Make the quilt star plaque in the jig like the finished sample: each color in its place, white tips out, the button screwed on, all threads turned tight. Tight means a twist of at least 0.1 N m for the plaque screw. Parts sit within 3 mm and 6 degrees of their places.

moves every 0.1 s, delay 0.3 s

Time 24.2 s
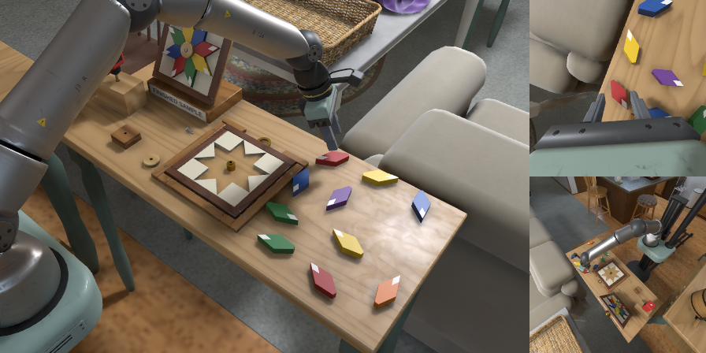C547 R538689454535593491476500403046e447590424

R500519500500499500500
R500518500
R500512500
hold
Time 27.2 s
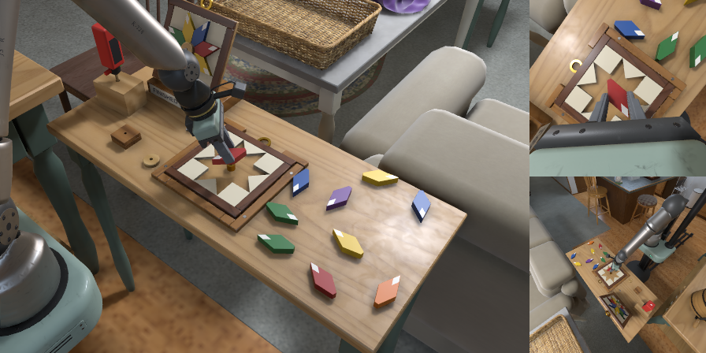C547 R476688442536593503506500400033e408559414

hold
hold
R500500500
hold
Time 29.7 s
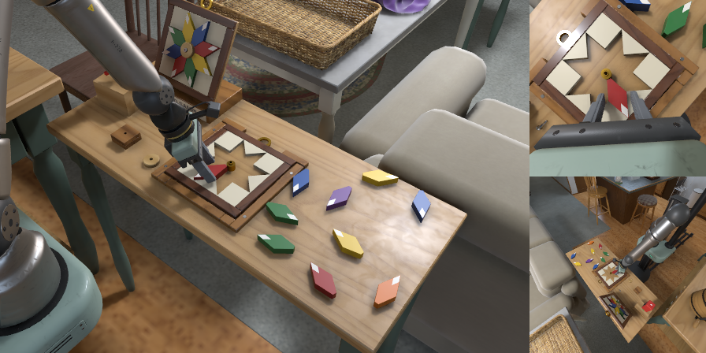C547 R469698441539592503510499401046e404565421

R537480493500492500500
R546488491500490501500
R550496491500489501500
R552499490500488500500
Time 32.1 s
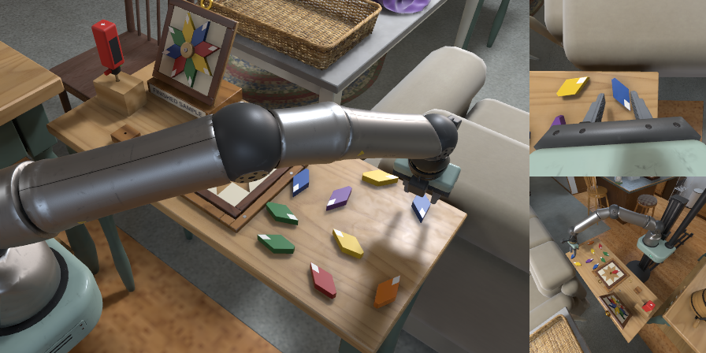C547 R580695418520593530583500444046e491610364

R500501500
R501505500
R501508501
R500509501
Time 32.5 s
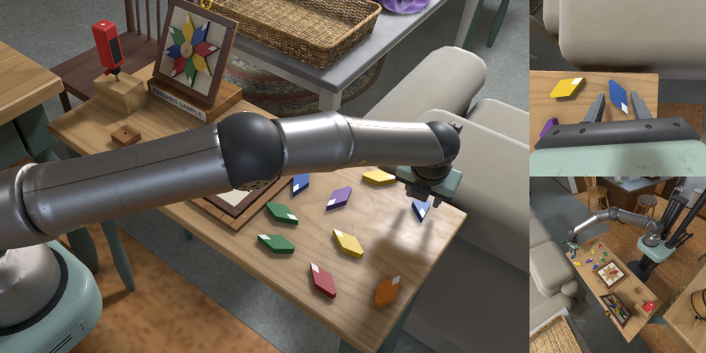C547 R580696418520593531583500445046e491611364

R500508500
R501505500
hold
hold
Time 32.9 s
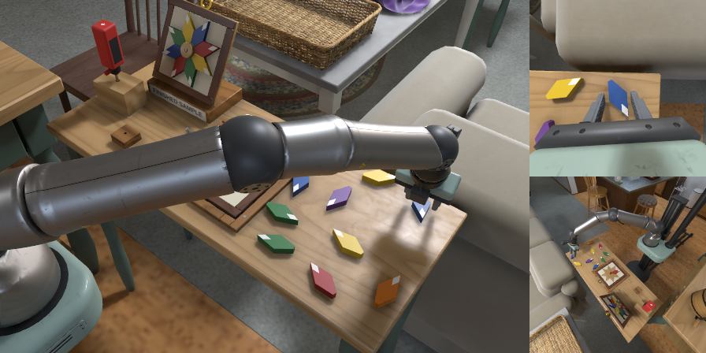C547 R581699418520593531583500445046e492613364

hold
R500500500500500500460
R500500500500500500460
R500500500500500500490
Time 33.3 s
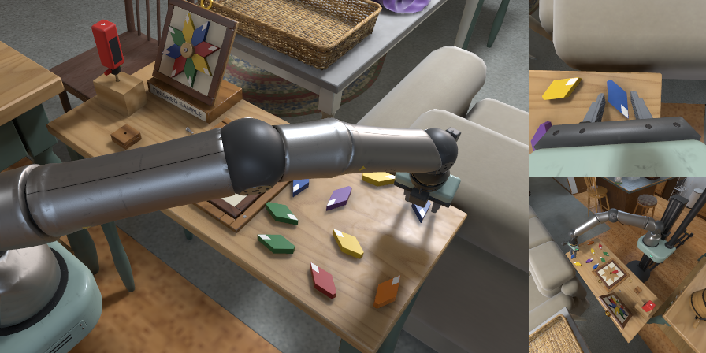C547 R581700418520593531583500445046e492614364

R500500500500500500490
R499494500500500500490
R499484500
R491475503500504500500
R476472507500511501500
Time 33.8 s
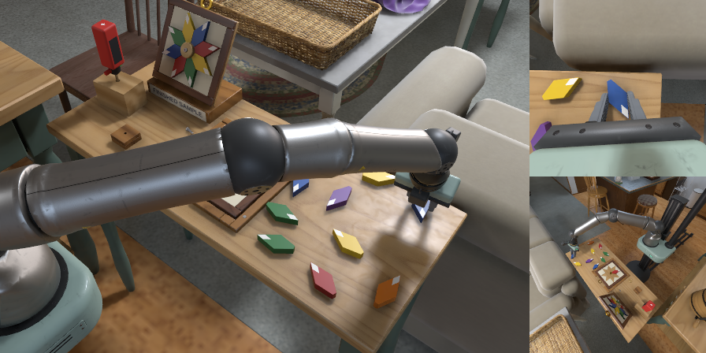C547 R581700418520593531583500445033e492613364

R463476511499516500500
R455487513499519500500
R450496515500521501500
R448499514500522501500
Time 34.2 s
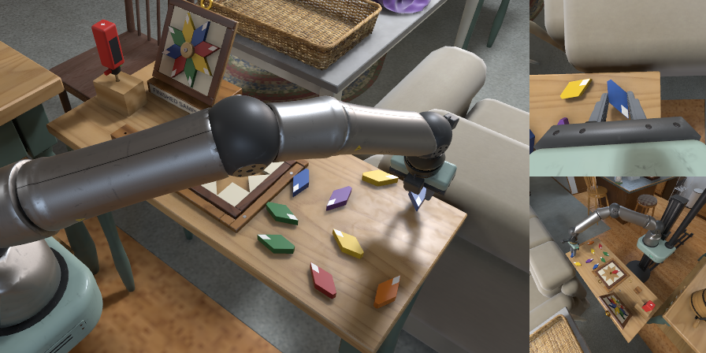C547 R574689420524593528577500436033e486594365

R449500513499522501500
R449500514499523501500
R449500514500523500500
R449500514500522500500
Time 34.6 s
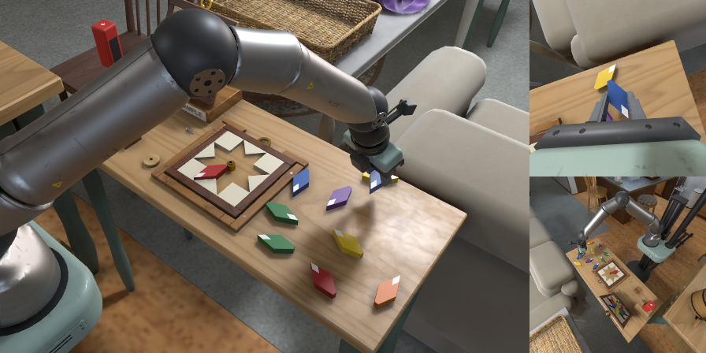C547 R552687427531593519552500415033e471575380

R448499514499522500500
R448499514499522500500
R448500514500523500500e453495534
R449501514500523501500
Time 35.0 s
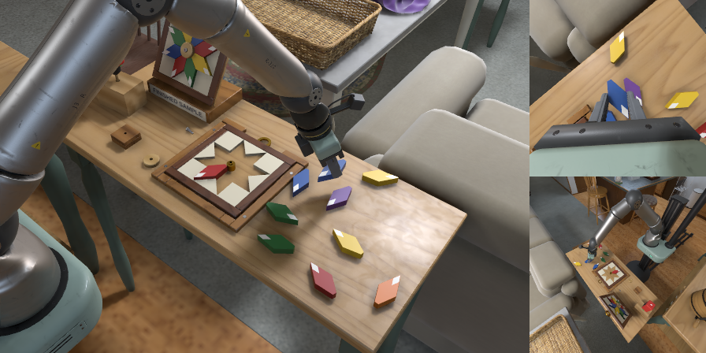C547 R529687433536593508520501402033e450567400

R448500514499522501500
R447500515499522500500
R448501514499522500500
R448501514500522500500
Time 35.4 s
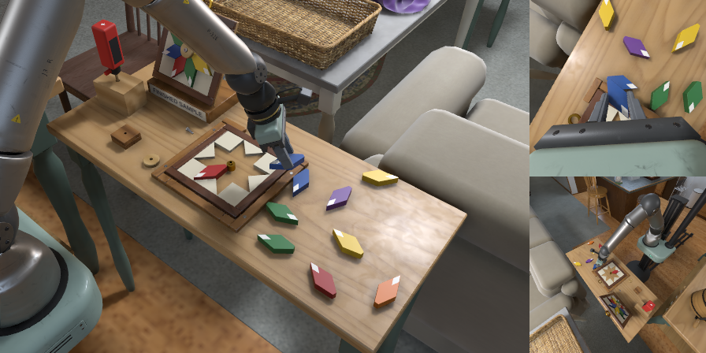C547 R506687439536593495485501401033e430565413

R450503513500521500500
R454507512500519500500
R464511510500515500500
R478514506500509501500
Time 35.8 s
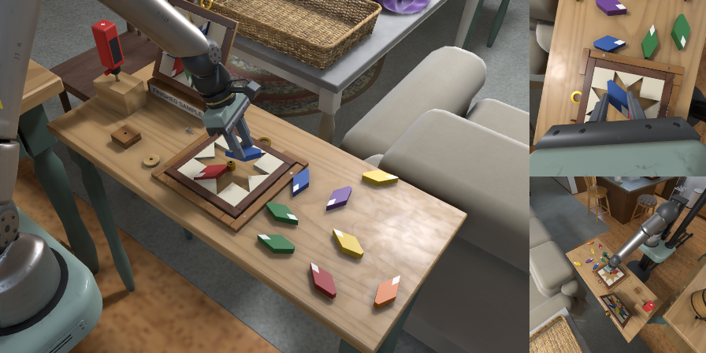C547 R482687446532593483453501412033e411567421

R490512503500504501500
hold
hold
R501500500500500500500
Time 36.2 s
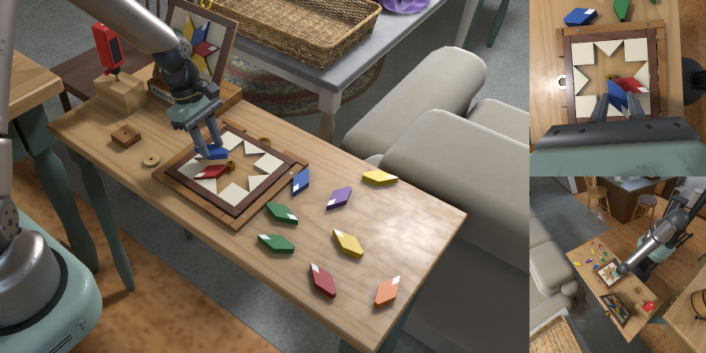C547 R469692450528593477437500423033e404571426

hold
R500502500
R500504499
R500505499
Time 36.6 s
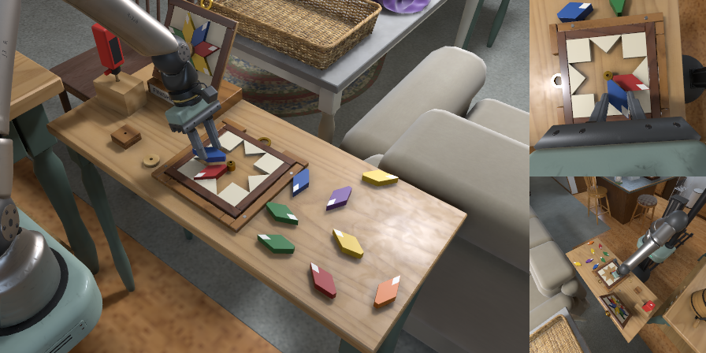C547 R469693450528593477436500423033e404571426

R501505499
R502505499
R501505500
R500505500
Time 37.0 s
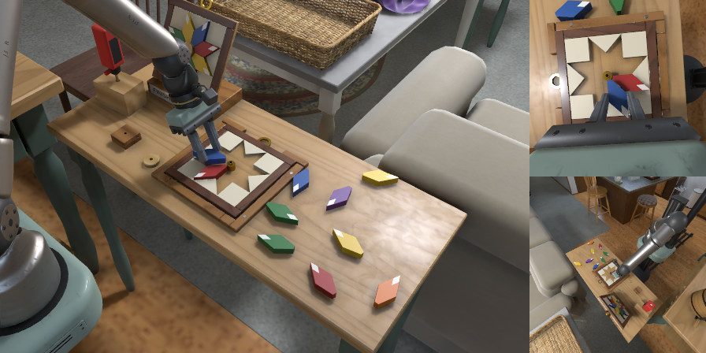C547 R469694449528593477436500423033e405572427

R499505501
R498505501
R498504500
hold
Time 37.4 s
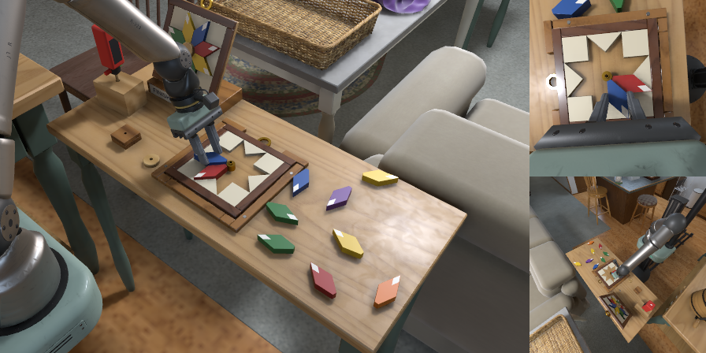C547 R469697449528593477436500423033e405574428

hold
hold
R500500500499500500513
hold
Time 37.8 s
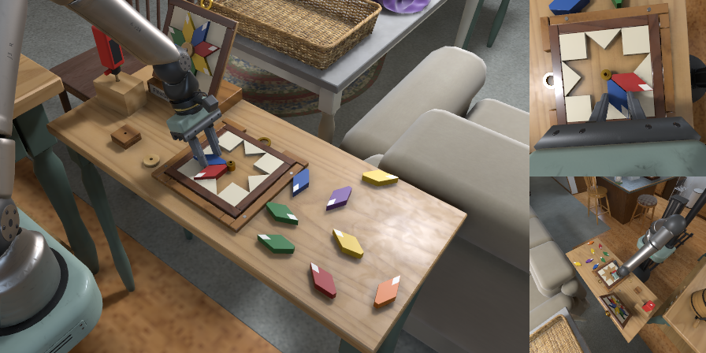C547 R469698449528593477436500423033e405574429

hold
hold
R500495500
R501486499
R508480492501498500500
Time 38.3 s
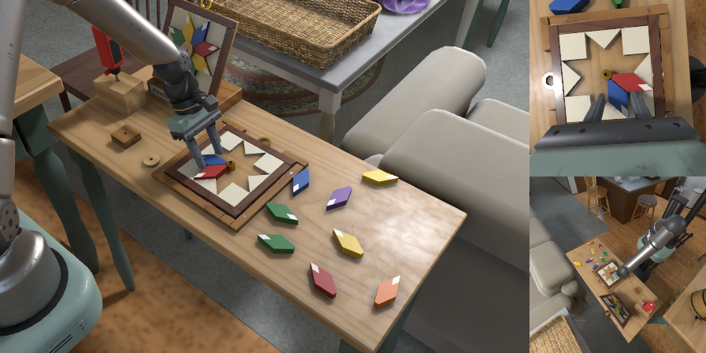C547 R469698449528593476436500423046e405574429

R520478482501494501500
R531483473500491501500
R536491468500489501500
R537498466501488501500
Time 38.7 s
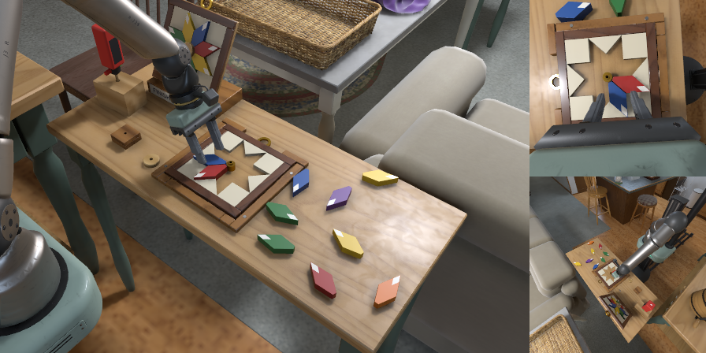C547 R471692447529593478438500421046e407568423

R538500465501488501500
R538501466500488501500
R537502466500489501500
R535505468501490501500
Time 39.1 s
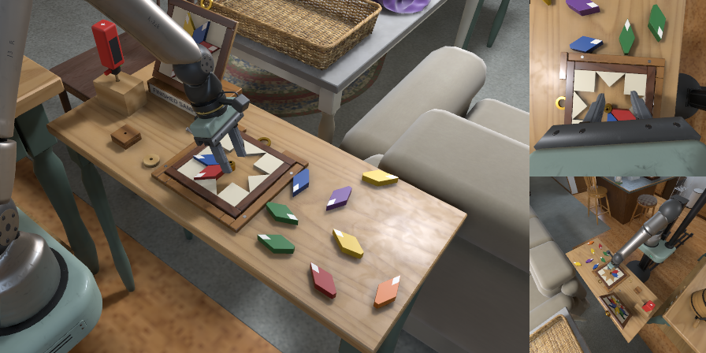C547 R487688432530594484453500412046e420563415

R531511472501490500500
R523515479500492500500
R513516489500496500500
R506512496
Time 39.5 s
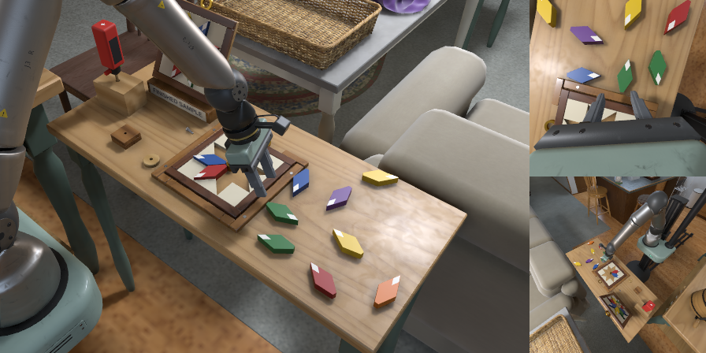C547 R503690418531594490468500405046e436562406

R501506499
hold
R500500500500500500500
R500500500
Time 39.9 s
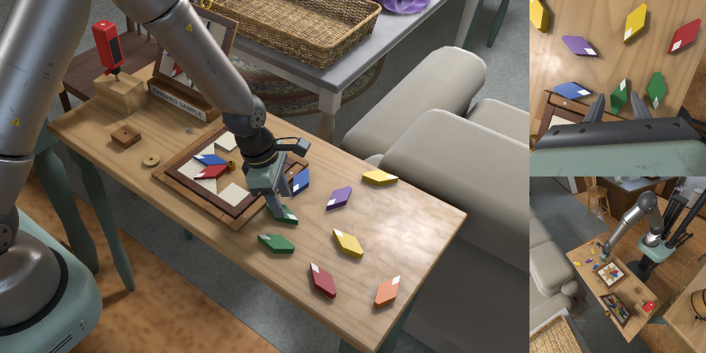C547 R508696413532594491474500403046e442565406

R500502499
R500506499
R500510500
R500510500
R500506500
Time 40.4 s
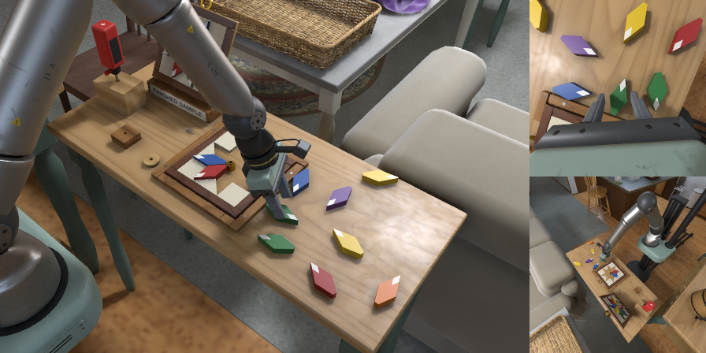C547 R508697413532594492474500403046e442566406

hold
R500501500
hold
hold
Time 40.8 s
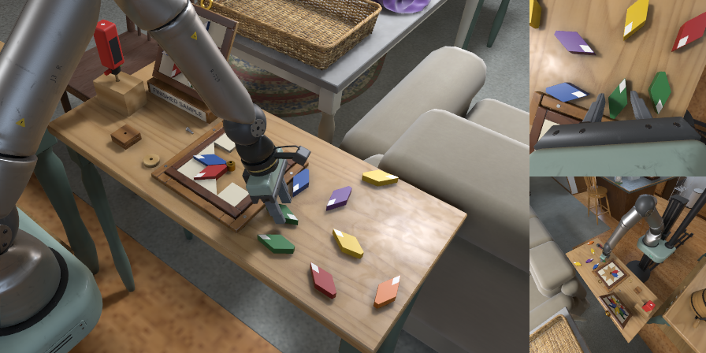C547 R508700413532594491474500403046e443568408

R500500500500500500460
R500500500500500500460
R500500500500500500466
hold
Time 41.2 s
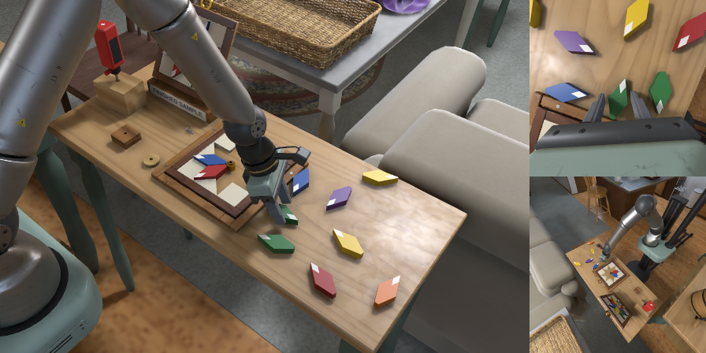C547 R508700413532594491474500403046e443568408

R499495500
R499486500
R495478503500506500500
R487473509500516500500
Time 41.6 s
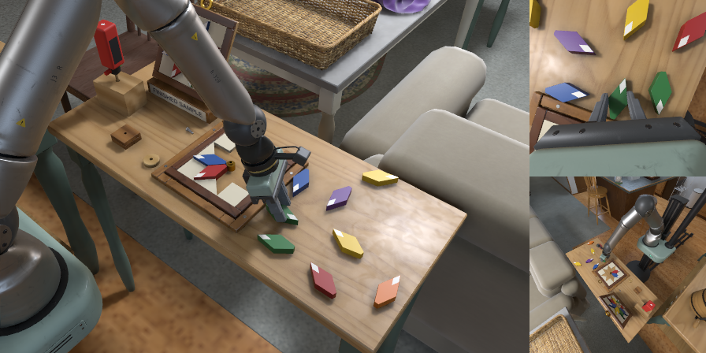C547 R508700413532594491474500403033e443567407

R478476515500524500500e467493512
R473485517499530500500e468500518
R472493517499532500500e471507522
R471497519500532500500
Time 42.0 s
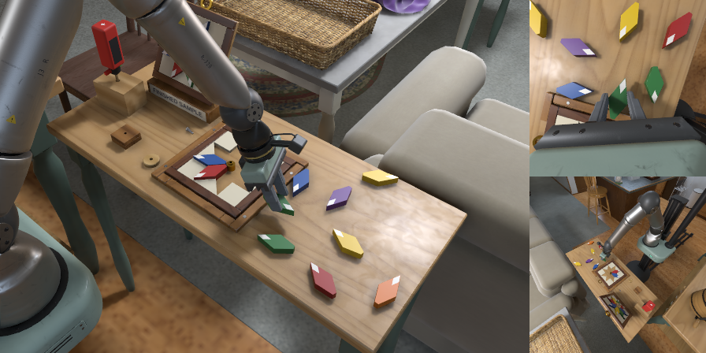C547 R504690416530594487458501409033e432562409

R471500519500532500500
R471502519500532500500
R471504518500531500500
R473507517500529500500
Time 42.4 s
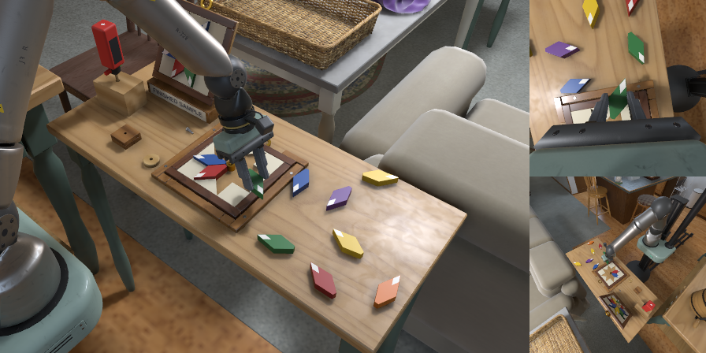C547 R491687424520594474420500440033e421566418

R479511514500523501500
R488513508500514501500
R494510504500507500500
R498505502
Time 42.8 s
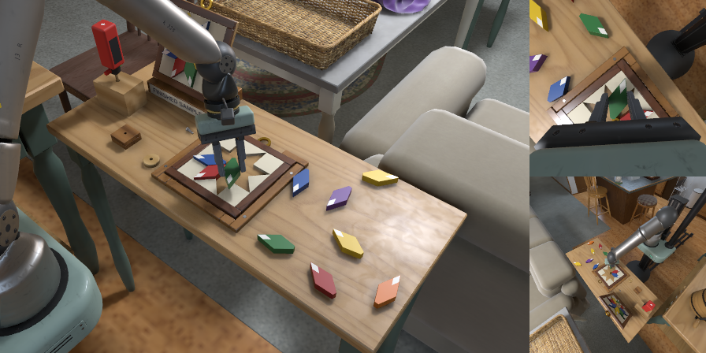C547 R479689432507594467402500481033e416572425

hold
R500500499
hold
R500501500
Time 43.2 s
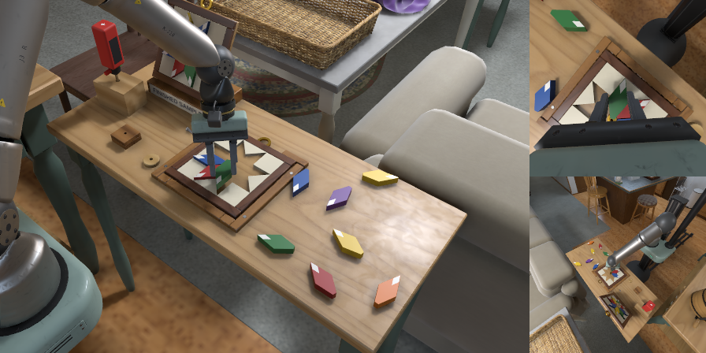C547 R477693434503594467400500491033e416574427

R499503500
R499505500
R500505502
R501505502
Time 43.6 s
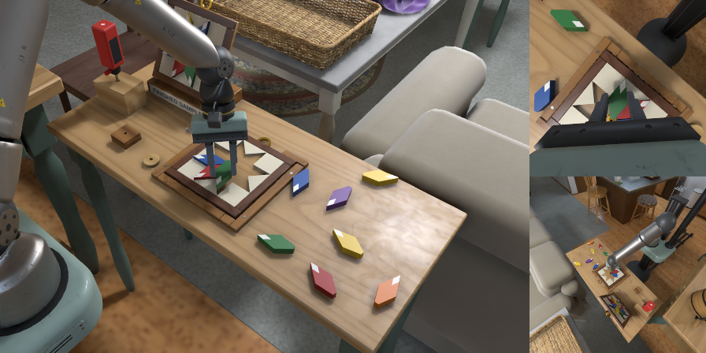C547 R476693433503594467400500491033e416574427

R500506501
R500506500
R500506499
R499505498
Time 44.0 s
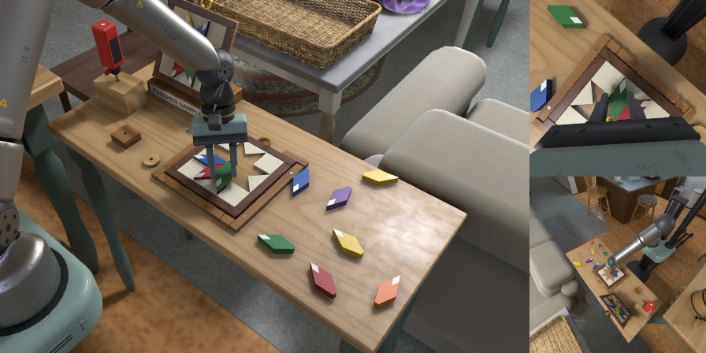C547 R476696434503594467400500491033e416576428

R499503498
hold
hold
R500501500500501500513
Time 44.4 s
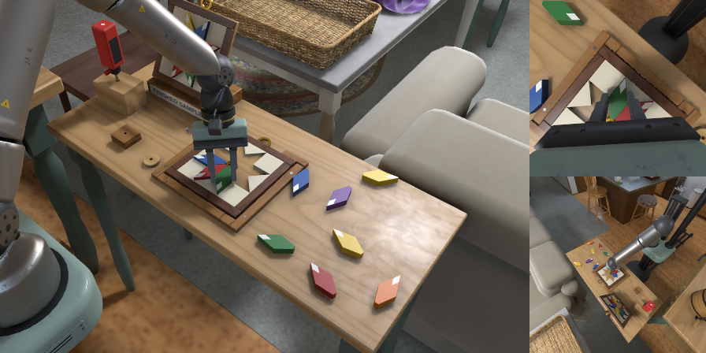C547 R476698433503594467400500491033e417577429

hold
R500500500
hold
R500498500
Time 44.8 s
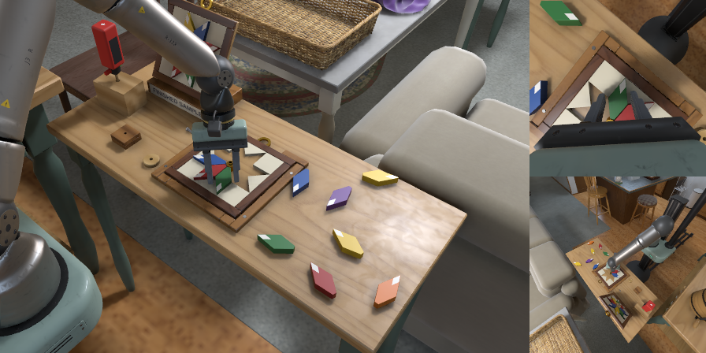C547 R476699433503594467400500491046e417577429

R501490500500499500500
R504481497500498500500
R516478489500492500500
R530480481500486500500
R538487476500484500500
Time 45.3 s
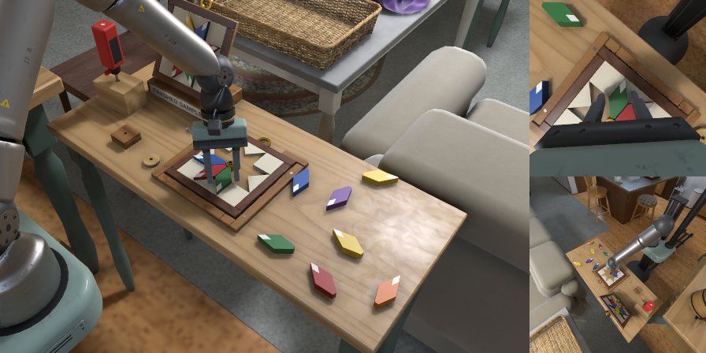C547 R477695433503594467400500490046e416574427

R540495475500483500500
R541499474500482500500
R541500474499481500500
R541500475499481500500
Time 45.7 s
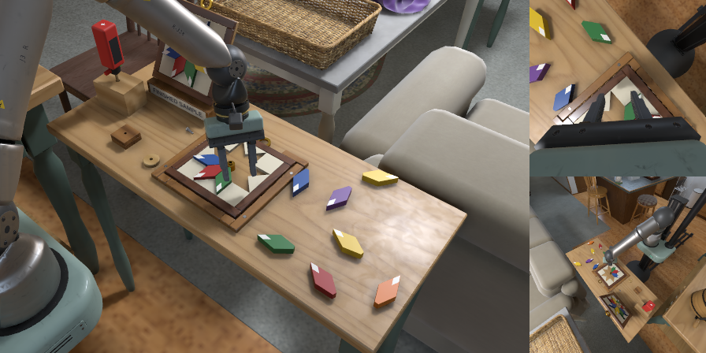C547 R492688423511594469406500467046e424570421

R540501475500482500500
R540500474500482499500
R541500475500482499500
R540501476500482500500
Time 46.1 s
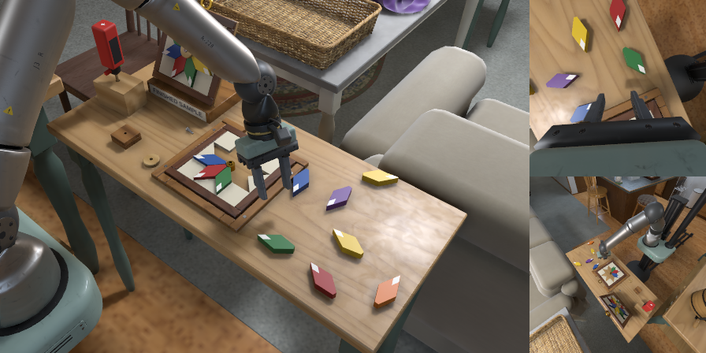C547 R508688413518594472417499444046e436569414

R540503475500482500500
R538507477501483499500
R533512479500485499500
R522516486500490500500
